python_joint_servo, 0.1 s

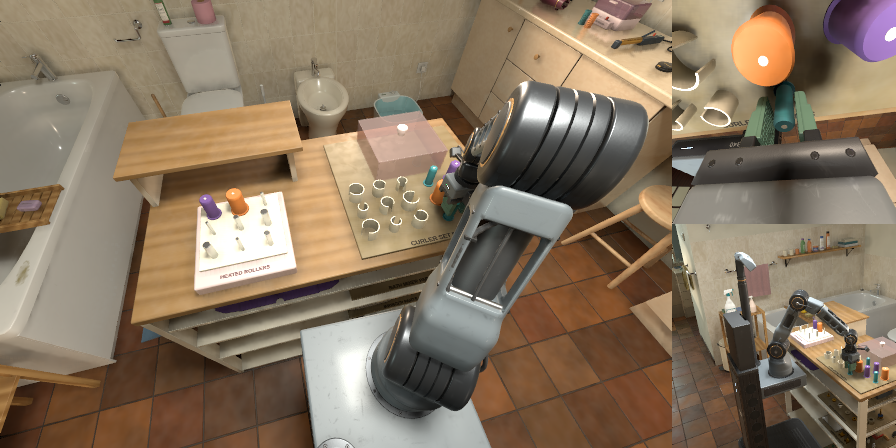R joints 36 20 114 0 47 -38, 389 -239 56, 0 0 -100, 3 -100 0, 28. Torso joints 443. Base. Camera 11 152 620, 56 -12 -82, -20 -98 0
arm.servo_j([0.631, 0.341, 1.991, 0.005, 0.813, -0.663])
arm.gripper.move(0.028)
torso.move(0.443)
base.move(0.000, 0.000, 0.000)

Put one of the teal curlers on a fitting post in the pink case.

arm.gripper.move(0.000)
